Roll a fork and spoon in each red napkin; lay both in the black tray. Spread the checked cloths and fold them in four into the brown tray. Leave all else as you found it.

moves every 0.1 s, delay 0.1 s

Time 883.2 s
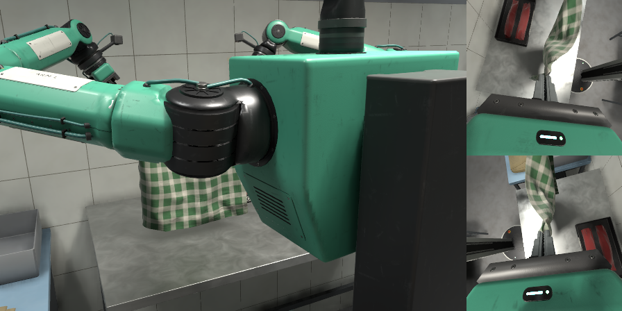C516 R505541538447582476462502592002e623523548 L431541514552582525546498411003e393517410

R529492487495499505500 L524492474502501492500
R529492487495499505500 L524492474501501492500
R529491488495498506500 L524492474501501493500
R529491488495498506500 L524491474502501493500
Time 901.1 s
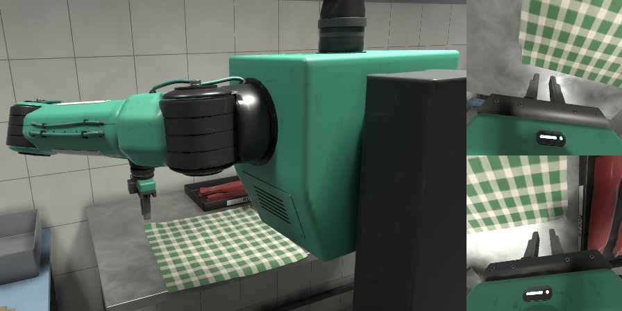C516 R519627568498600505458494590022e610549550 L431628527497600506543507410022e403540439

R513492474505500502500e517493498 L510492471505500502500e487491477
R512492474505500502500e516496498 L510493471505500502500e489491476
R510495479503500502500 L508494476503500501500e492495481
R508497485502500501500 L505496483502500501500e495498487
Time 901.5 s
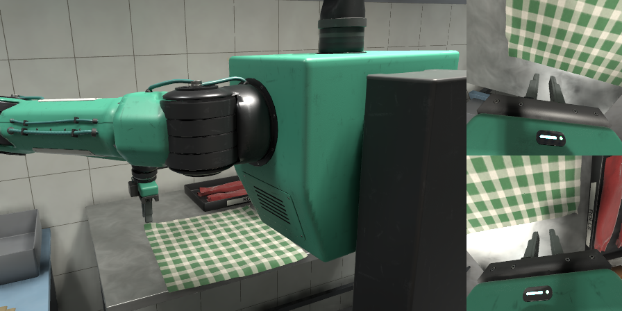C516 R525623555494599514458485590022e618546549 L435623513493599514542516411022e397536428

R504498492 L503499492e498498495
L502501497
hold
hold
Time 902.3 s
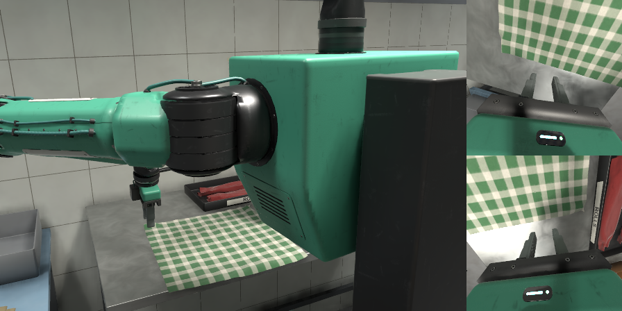C516 R528622548492598518458480589034e622546548 L438623506492598519542520411034e395536422

R514508465507500504500 L517507468508500504500
R513508465508500503500 L517508467507500504500
R512508466508500503500 L517509467507500503500e497509483
R513508465507500504500 L517508468507500503500
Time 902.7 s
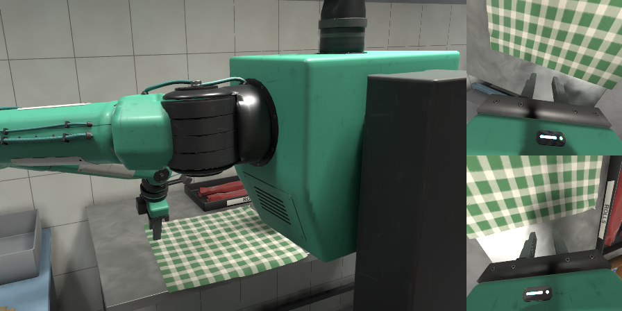C516 R533625534487595528460469586034e625551546 L445626492486595529540532414034e393540413

R514508465507500504500e499514497 L517508467507500504500
R514508465508500503500 L517507467508500504500
R513508465508500503500 L517508467508500503500
R512508465508500504500 L517508468508500503500
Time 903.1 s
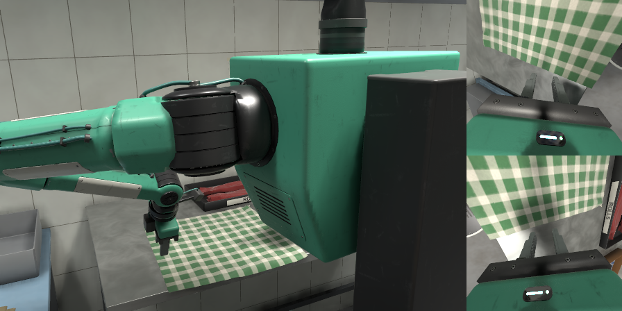C516 R538628521482591538462458582034e625558545 L451629480482591538538542418034e392546406

R512509466508500504500 L516509469508500504500e503520489
R513512467508500504500 L516511470508500504500
R512514468508500504500 L516513471508500504500
R510515469508500504500e483533488 L516515473508499504500
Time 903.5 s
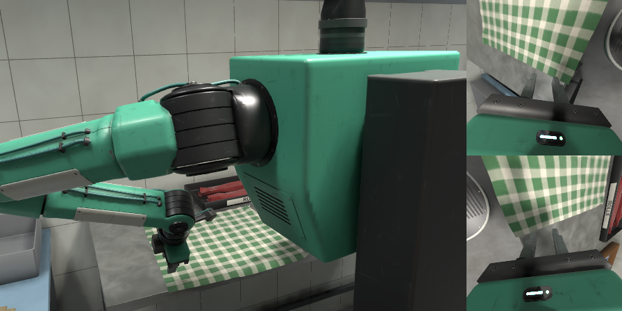C516 R543632504477584550465445576034e620571541 L458633465477584550535555424034e392555400

R508513474507500503500 L513513478507499503500
R506510482505500502500 L509509484505500502500
R504506490 L505505491e503511491
hold
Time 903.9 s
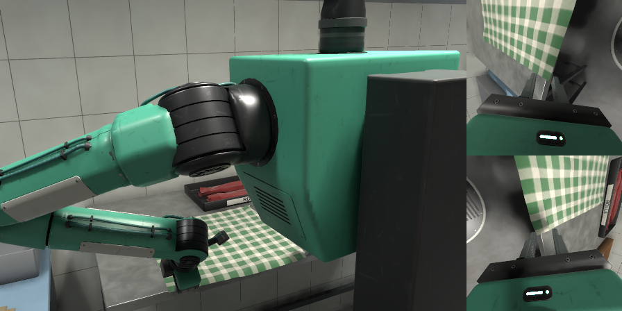C516 R547637493473577558467436570034e614583536 L464638455473577558533564430034e395565396

hold
hold
hold
R500502501 L499503501
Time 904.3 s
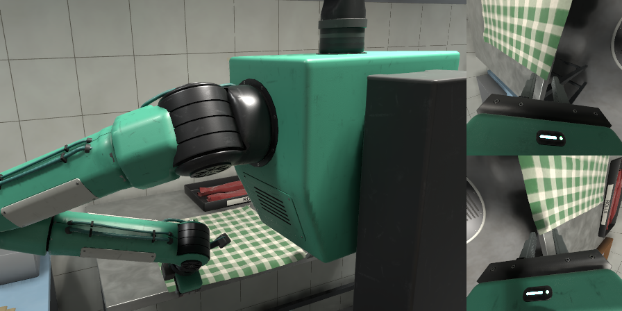C516 R547638493473577558467436570034e614584536 L464638454473577558533564431034e396567395

R500505502 L498505502
R499507504 L497507504
R498508505 L496508504
R498509505 L495509505
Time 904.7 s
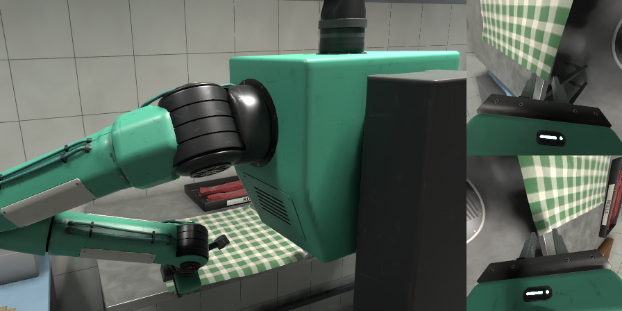C516 R547639493473577558467436570034e614584536 L464640455473577558533564431034e396567395

R498509505 L495509505
R499507504 L496507504
R499505503 L498505502
hold
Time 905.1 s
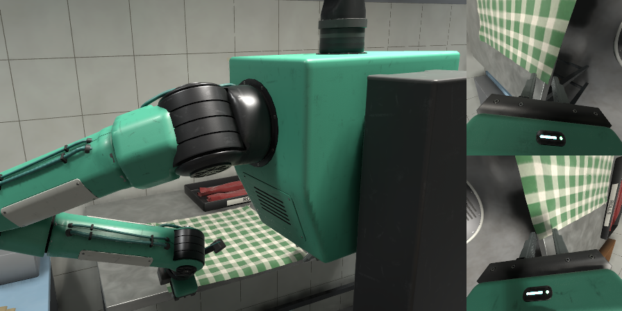C516 R546643496473577558467436570034e615583536 L461643458473577558533564431034e396567395

hold
hold
R500501499500500501497 L500501500501500500497
hold
R501501499500500500497 L501501499500500500497
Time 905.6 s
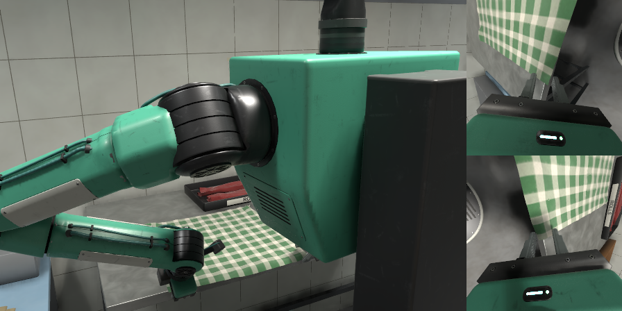C516 R545643497473577558467436570034e616583536 L461644458473577558533564431034e396567395

L501500499
R501501499500500500497 L501500499500500501497
hold
R501501499500500500497 L501501499500500500497
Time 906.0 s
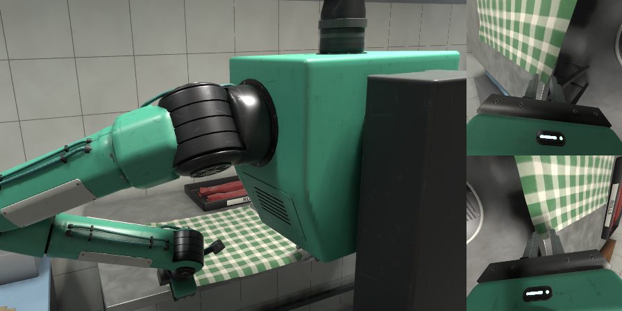C516 R545643497473577558468436570025e616583536 L461644458473576559532565431025e396567395

hold
R500500500500500500497 L500501500500500500497
hold
R500501499500500500497 L500500499500500500497
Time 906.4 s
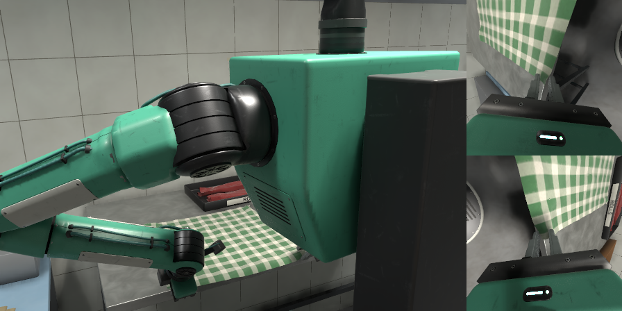C516 R545643497473577558468436570019e616583536 L461644458473576558532564431019e396567395

R501501499 L501500499
R501501499501500500497 L501501499500500500497
hold
R500501499500500500497 L500501500500500500497
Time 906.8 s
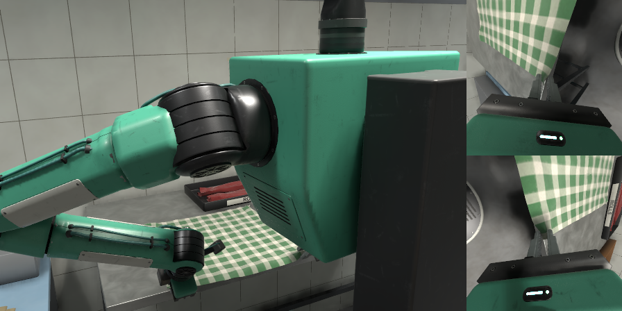C516 R545643497473577558467436569013e616583536 L461644458473577558533564431013e396567395

hold
R500501500500500500497 L501500499500500500497
L501500499
R501501500500500500497 L500501499500500500497
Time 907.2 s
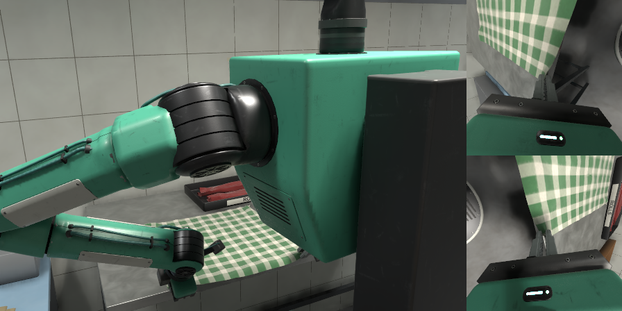C516 R545643496473577558467436569007e615583536 L461644458473577558533564431003e396567395

L500501500
hold
hold
hold
L501500499500500500506
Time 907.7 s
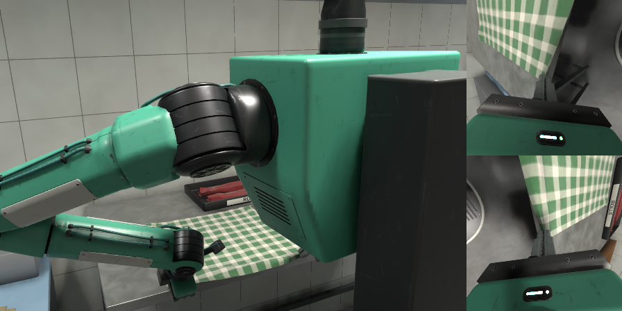C516 R546643496473577558467436570003e616583536 L461644458473577558533564431002e396567395

hold
hold
L500501500
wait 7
R500497503498500499500e499492504 L501497500497500499500
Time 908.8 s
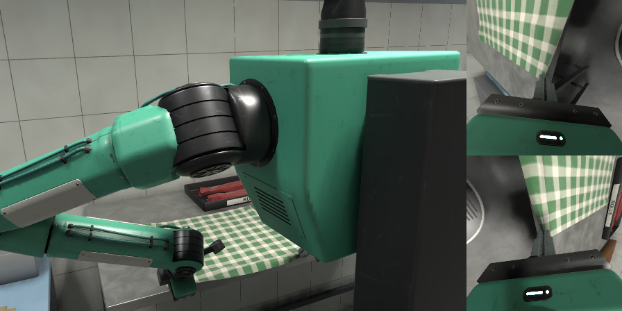C516 R546643496473577557467437570003e616583536 L461644458473577558533564431002e396567395

R500493503494501497500 L501493500494501497500
R500488502490501495500 L500488500490501495500e493478505
R500483500487501494500 L500483500486501494500
R501479500486501493500 L500479500485501494500
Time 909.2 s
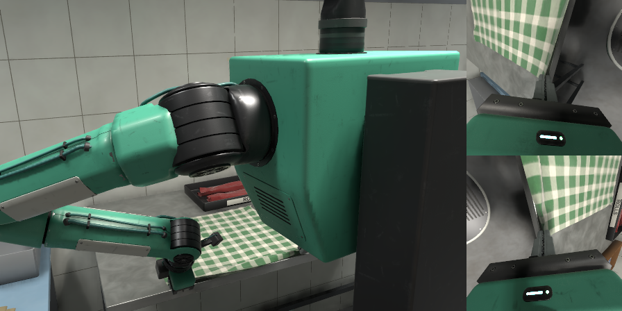C516 R545640497477583551465444575002e617579539 L461641458477582552535557425002e394562396

R500476501485500493500 L500476501485501493500
R499474502485500493500 L499475501485500493500
R499474503486500493500e506469511 L499474502485500493500
R500474503486500493500 L499474503485500493500
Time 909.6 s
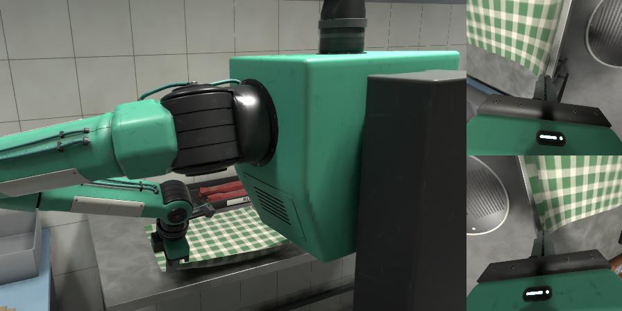C516 R545630498486594531461466586002e620568543 L460630459486594532539535415002e391549399

R499473504485500493500 L498474503485500493500
R498475506486500493500 L497476505486500494500
R496476509488500494500 L496476509488500495500
R494478512490500495500 L495478512490500496500
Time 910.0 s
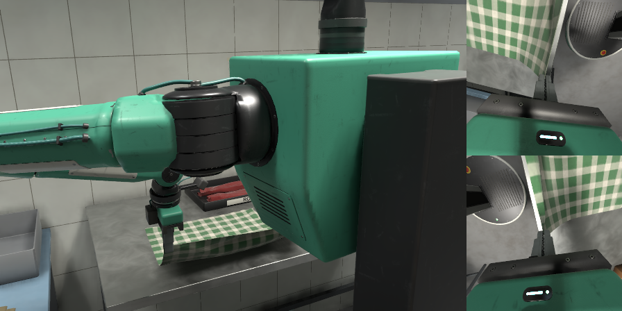C516 R544618500495599510459489590002e623556546 L459618462495599511541512410002e390538402

R493479515491500496500 L493479514491500496500
R493480516492500496500 L492480516491500496500
R493481517493500496500 L492481517492500496500
R492482518493500496500 L492482518492500497500e503486516
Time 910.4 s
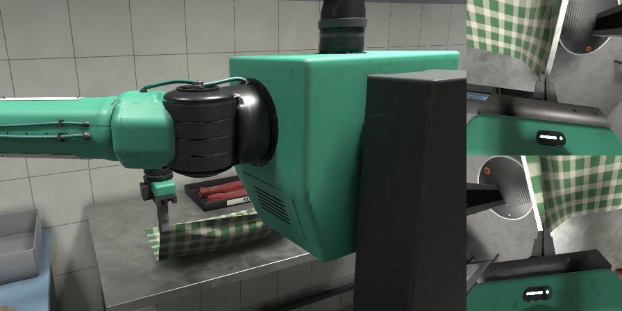C516 R541608506501600496459504591002e624549547 L456609468502600497541496409002e391532406

R491485519493500496500 L491485520493500497500
R490489522494500497500 L490489522495500498500
R489493524496500498500 L489493523496500499500
R488495524497500499500 L488495525497500499500
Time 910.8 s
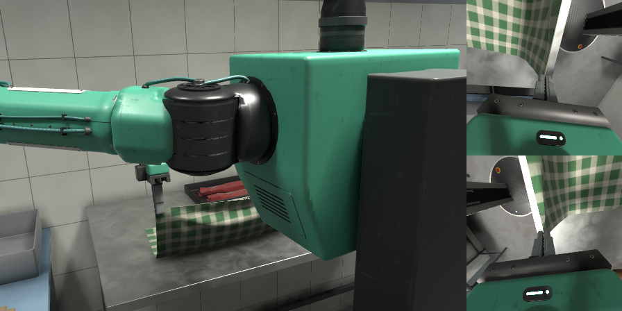C516 R537601516507599486459516590002e622544548 L452602477506599487541485410002e392528413

R489496524498500499500 L488496524497500499500
R491497520498500499500 L491497520498500499500
R493498514 L494498514
R497499506 L497500506500500500500
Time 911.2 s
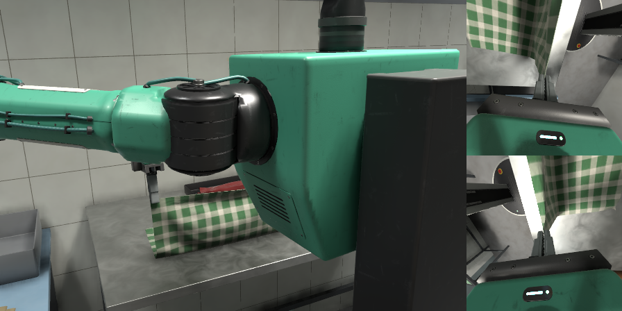C516 R533599525508598482459520589002e619544549 L448600487508598482541480411002e394527420

R499500501500500500500 L499500501
hold
R501501499
L501501499
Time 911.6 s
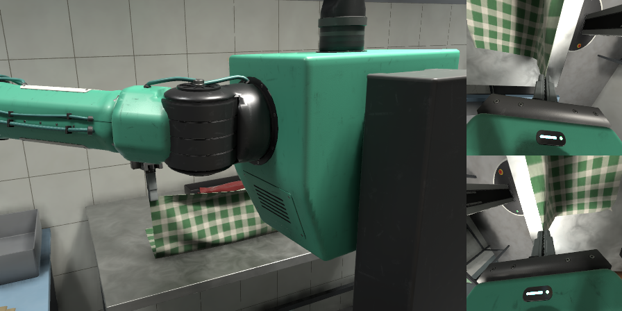C516 R531599528508598481459521589002e618544549 L446599490508598482540480411002e395527421

hold
hold
R501501499
hold
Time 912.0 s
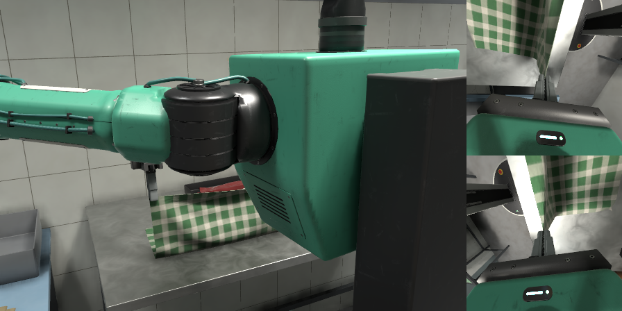C516 R531599528508598481459521589002e618544549 L447599490508598482540480411002e395527421

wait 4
R500505501 L500505502499500500500
R500511503499501499500e498501501 L498511505e502502509
R498517507498501499500 L497517510498501499500e504504512
R495519512498501499500 L495519514498501499500
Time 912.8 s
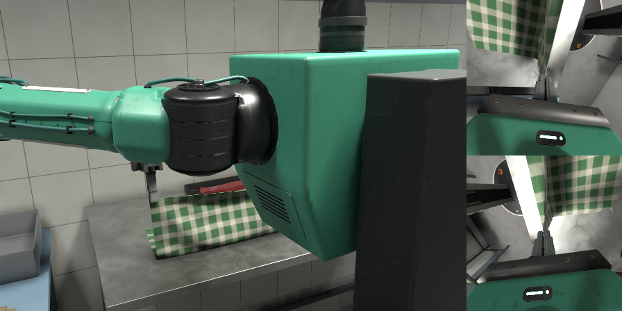C516 R531601529509598480460522589002e618544549 L446601491509598481540479411002e395528423

R494519516498501499500 L493518518498501499500
R493516519497500499500 L492516520498500499500
R492515520497500499500 L492516520497500499500
R492516520498500499500 L493516520497500499500
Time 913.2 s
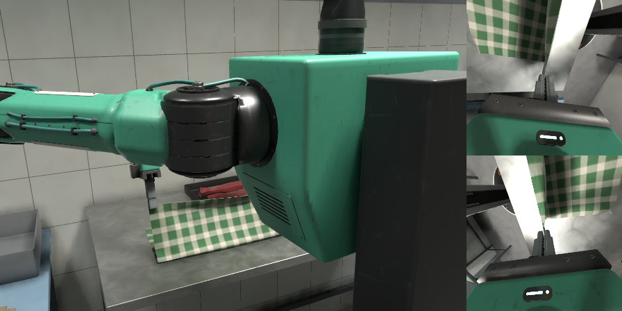C516 R529609536510597476461526588002e615548549 L443609498510597477539475411002e398532430

R492517520498500499500 L493517520498500499500
R492518519498500499500 L492517520498500499500
R492517518498500499500 L492517519498500499500
R492517519498500499500e484504500 L492518519498500499500e512509521
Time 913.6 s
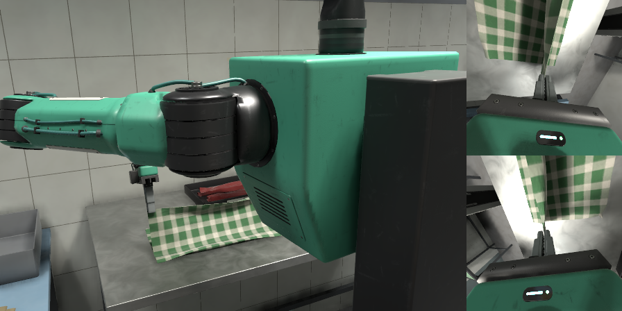C516 R525616545512595472462530587002e610551549 L440616507512595473538470413002e402537438

R492518519498500499500 L492518519
R492518519 L493518519499500500500
R492519518499500500500 L492518519498500500500
R492518519499500500500 L492519519
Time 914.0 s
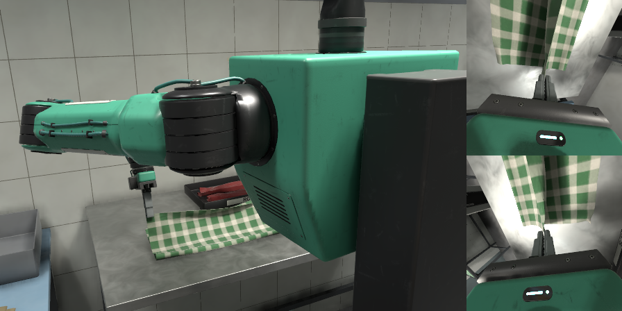C516 R522623553514594469462533586002e603554549 L436624516513594470538467414002e408542447

R491518519499500499500 L492518519499500499500
R491518518499500499500 L492518519
R491518518499500500500 L492518519
R492517518 L492519518
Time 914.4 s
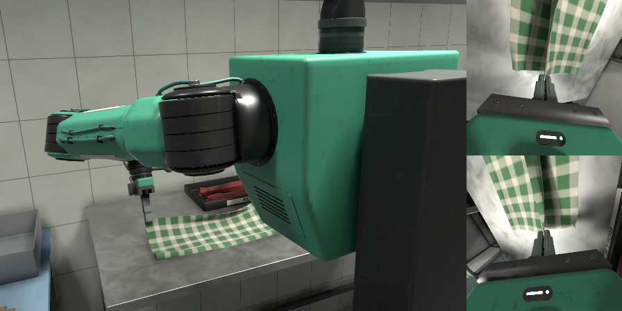C516 R518631562515593467462536585002e594558548 L433631525515593468538464414002e416548455

R494514515 L493515515500500501500
R496511510 L495511510
R497506505 L498505505
hold
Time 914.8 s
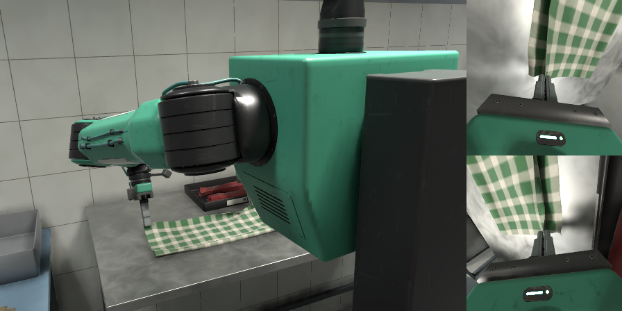C516 R516637568514593466462537585002e587561547 L430638531515593467538464415002e424554462

R500500499
hold
hold
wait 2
R499502502 L499502502
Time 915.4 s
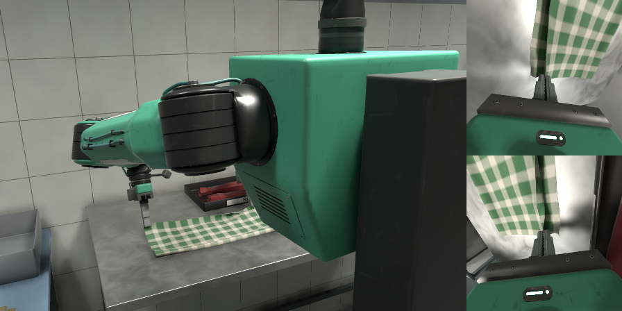C516 R515638569514593467462536585002e587561547 L430638532514594468538465414002e424554462

R498505504501500500500 L498505505
R497506505 L498506505501500500500
R498506506 L498506505
R498505506501500501500 L497505505
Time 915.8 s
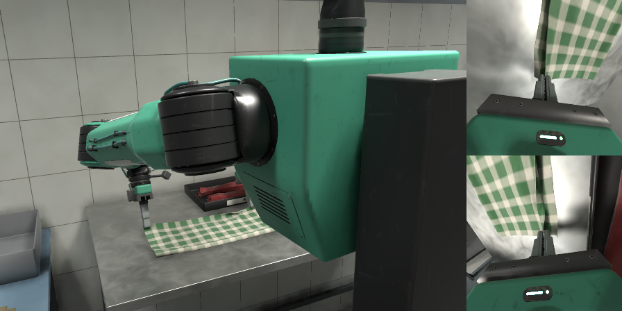C516 R514639571515593468462536586002e585562546 L429640534514594468538465414002e427556464

R497505505 L498505505501500501500
L499503503
hold
R501501499
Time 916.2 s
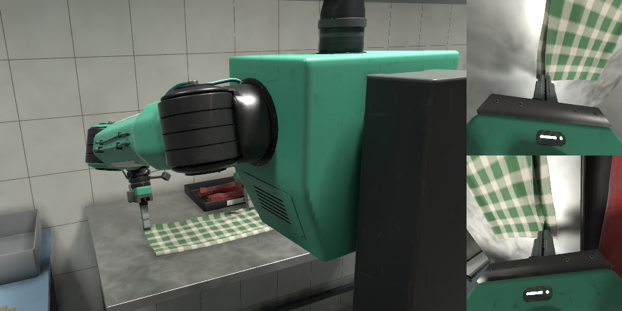C516 R513641573514594468462535586002e582563546 L428642536514594469538466414002e430557466

Re498497501
Le502498503
hold
hold
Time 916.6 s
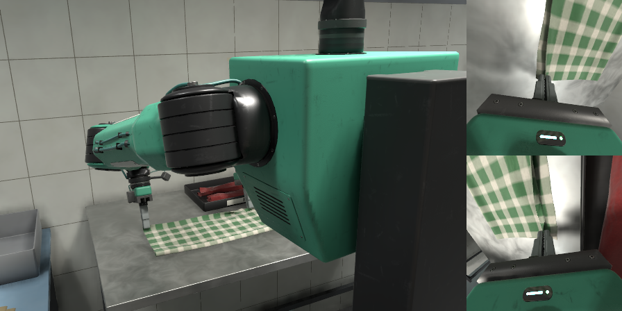C516 R513641573514594468462534586002e582562546 L428642536514594469538466414002e430557466

hold
R500500499500500500518 L500500499500500500518
hold
hold
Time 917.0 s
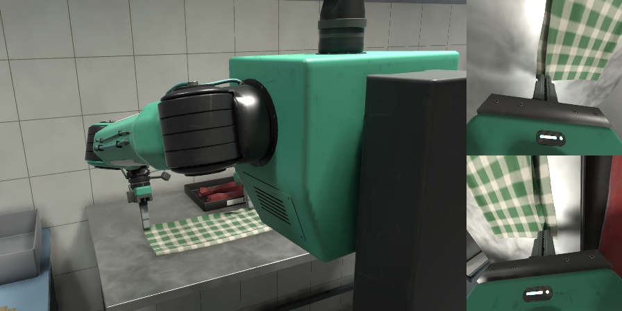C516 R513641573514594468462535586002e582562546 L428642536514594469538466414012e430556466

hold
hold
hold
R500498502503500501500 L500499502503500501500
R498496505506500503500 L498496505506500502500
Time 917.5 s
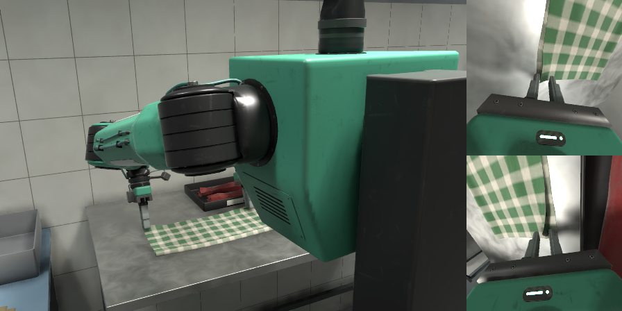C516 R513641573514594469462534586020e582562546 L428642536514594469538467414020e430556466

R497492506509500504500 L496491506509500504500
R497489506511500505500 L497489507511500505500
R498486506511500505500 L498487506511500505500
R498486505510500505500 L499485504510500504500
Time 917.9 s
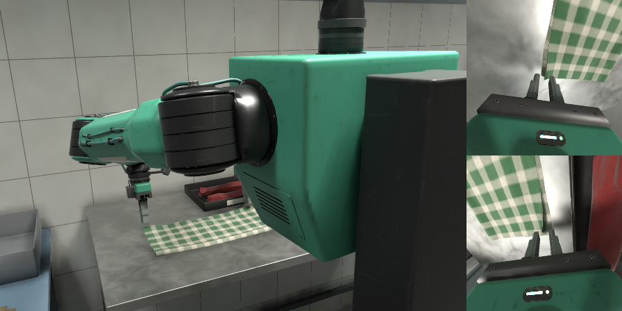C516 R512637577508598482460519590020e587559548 L426638540508598483540481410020e424552462

R499488503508500504500 L499487502508500503500
R499491501506500503500 L499491501506500503500
L500496500
L500499500501500500500
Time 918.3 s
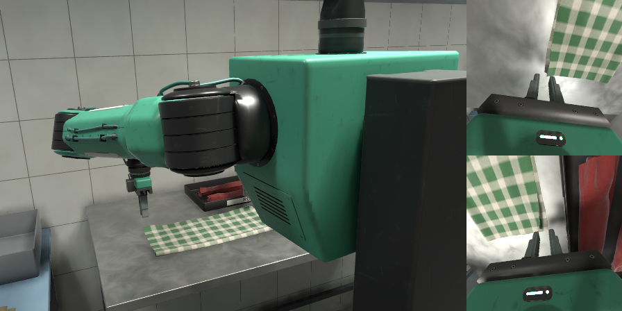C516 R511633578503600493460508591020e593555549 L426633541503600493540492409020e417547457

hold
hold
R500499494501504500530 L505500500501504500530e502497504
R500499487501509500500 L509499501501508500500
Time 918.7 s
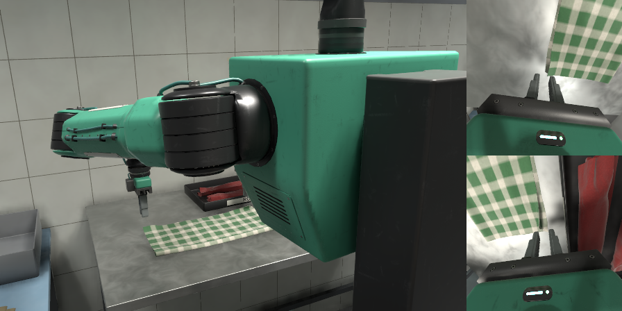C516 R511632578503600493460507592020e593555549 L426633541503600494540493408020e417547457

R499499481501513500500 L514498503501513500500
R498499476502516500500 L516498504501516500500
R498498473502518500500e505497501 L518498504502518500500
R498498473502518500500 L518498504502519500500
